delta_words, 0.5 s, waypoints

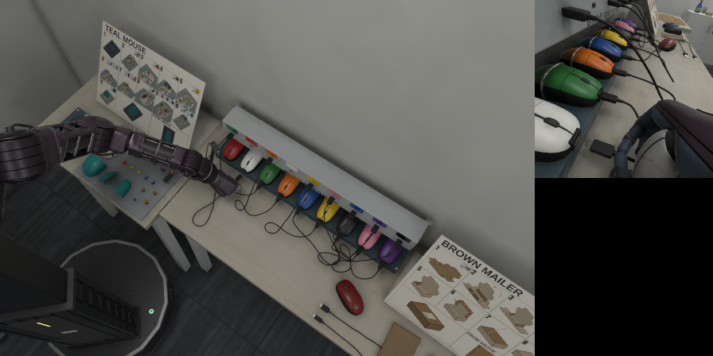R -80 1262 590, 25 88 40, 72 10 -69, 0, tips 15 32 91, 16 43 92, 6 36 56, -8 35 51, -18 34 46. Base. Camera 1293, 2 90 43, 100 -2 0

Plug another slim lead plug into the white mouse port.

R right 7 up 3 away 7 tipaway 5 ccw 4t500504498i500496498m500500500l500500500 B500500500
